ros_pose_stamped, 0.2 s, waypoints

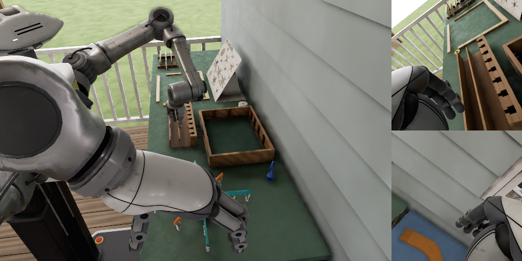R 443 -532 546, 0 0 -100, 100 0 0, 104, tips 9 -10 133, 25 112 135, 7 113 135, -11 113 131. L 443 264 175, 0 1 -100, 26 -96 -1, 40, tips 14 -22 134, 26 -78 136, 7 -79 136, -11 -43 71. Base. Camera 451 -730 852, 6 80 -59, 99 -10 -4
right_pose: {position: {x: 0.4434, y: -0.5316, z: 0.5465}, orientation: {x: -0.707, y: -0.707, z: -0.001, w: 0.002}}
right_gripper: {position: 0.1037}
right_thumb: {thumb_x: 0.0088, thumb_y: -0.0100, thumb_z: 0.1331}
right_index: {index_x: 0.0249, index_y: 0.1122, index_z: 0.1349}
right_middle: {middle_x: 0.0065, middle_y: 0.1127, middle_z: 0.1353}
right_ring: {ring_x: -0.0114, ring_y: 0.1131, ring_z: 0.1314}
left_pose: {position: {x: 0.4433, y: 0.2639, z: 0.1752}, orientation: {x: -0.991, y: -0.132, z: 0.001, w: 0.003}}
left_gripper: {position: 0.0398}
left_thumb: {thumb_x: 0.0139, thumb_y: -0.0225, thumb_z: 0.1344}
left_index: {index_x: 0.0258, index_y: -0.0785, index_z: 0.1357}
left_middle: {middle_x: 0.0071, middle_y: -0.0786, middle_z: 0.1357}
left_ring: {ring_x: -0.0109, ring_y: -0.0432, ring_z: 0.0712}
base: {forward: 0.0000, left: 0.0000, turn_left: 0.000}

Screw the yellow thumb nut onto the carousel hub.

right_pose: {position: {x: 0.4435, y: -0.5318, z: 0.5464}, orientation: {x: -0.707, y: -0.707, z: 0.000, w: 0.001}}
left_pose: {position: {x: 0.4259, y: 0.3762, z: 0.1750}, orientation: {x: -0.967, y: -0.257, z: 0.001, w: 0.006}}
left_gripper: {position: 0.0410}
left_thumb: {thumb_x: 0.0138, thumb_y: -0.0222, thumb_z: 0.1338}
left_index: {index_x: 0.0258, index_y: -0.0777, index_z: 0.1357}
left_middle: {middle_x: 0.0070, middle_y: -0.0787, middle_z: 0.1356}
left_ring: {ring_x: -0.0109, ring_y: -0.0438, ring_z: 0.0707}
base: {forward: -0.0001, left: -0.0001, turn_left: 0.000}
